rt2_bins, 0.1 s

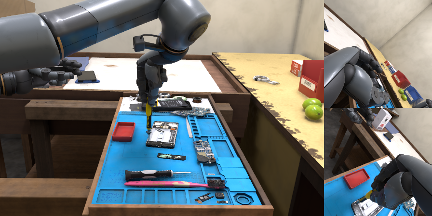R 696 -135 125, 0 8 -100, -4 100 8, 4, tips 17 35 123, 24 57 125, 6 54 124, -14 43 56. L 549 22 159, 89 -45 -2, -45 -89 -5, 43, tips 17 -17 124, 26 -76 125, 6 -76 125, -13 -40 67. Camera 451 -746 353, 39 85 -36, 91 -40 3

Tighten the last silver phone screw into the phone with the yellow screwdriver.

0 128 128 128 128 128 128 255 128 128 128 128 128 128 128 128 128 128 128 128 128 128 128 128 128 128 141 128 128 128 128 128 128 128 128 128 128 128 128
